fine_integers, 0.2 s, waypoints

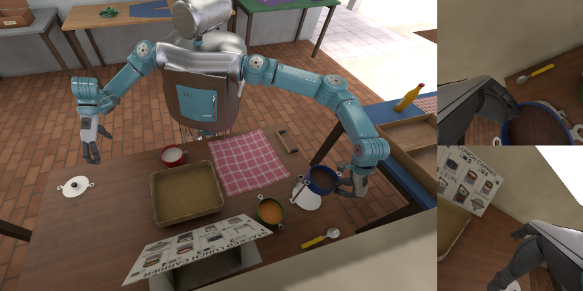R 501 -249 1078, 0 0 -100, 98 17 0, 96, tips 15 -12 123, 21 106 124, 4 106 125. L 397 636 985, -24 -32 -92, -55 -73 40, 0, tips 15 -38 124, 21 -53 125, 5 -52 124. Base. Camera 826 274 1664, -60 -14 -79, -25 97 1
50116,-24885,107804,-20192,-24058,66,9600,1503,-1204,12307,2121,10564,12425,405,10633,12532,39682,63646,98482,26014,-8764,-1832,0,1537,-3836,12409,2079,-5255,12511,476,-5234,12416,0,0,0

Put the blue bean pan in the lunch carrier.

50156,-24853,107854,-20271,-24001,28,9600,1500,-1198,12309,2123,10560,12426,403,10630,12534,39605,63633,97402,25968,-8747,-1847,14,1545,-5082,11989,2056,-4622,12292,451,-4646,12122,17,82,6
